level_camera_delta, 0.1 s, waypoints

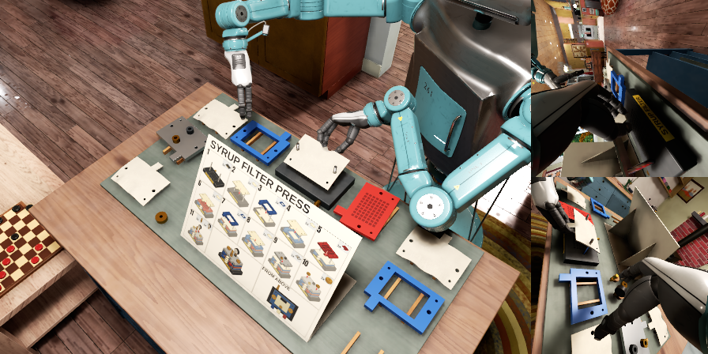R -81 846 924, 0 100 0, 7 0 -100, 96, tips 15 -12 123, 21 106 124, 4 106 125. L 145 924 802, -49 69 -53, 73 0 -68, 18, tips 16 -32 124, 21 -64 125, 5 -64 125. Base. Camera 1012, -3 79 61, 100 3 0

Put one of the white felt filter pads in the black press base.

R501500500 L500520500500500500485t500493498i500504499m500503499 B500501500
